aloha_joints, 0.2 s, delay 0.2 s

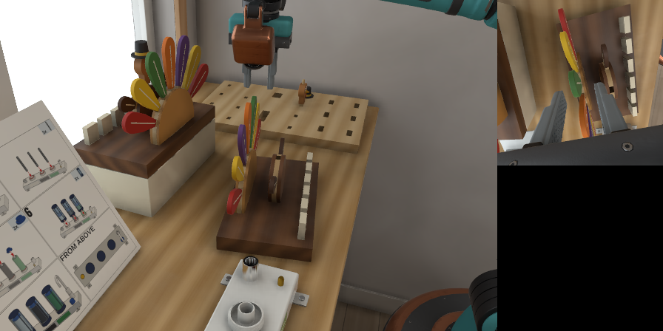R joints -5 -1 85 0 96 -93, 640 57 245, -1 1 -100, -99 -15 1, 34. Base. Camera 395 855 554, 27 -82 -51, -95 -33 3
[-0.095, -0.010, 1.487, 0.007, 1.669, -1.630, 0.31, 0.000, 0.000, 0.000]

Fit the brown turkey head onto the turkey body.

[0.104, -0.017, 1.544, -0.001, 1.619, -1.791, 0.31, 0.000, 0.000, 0.000]
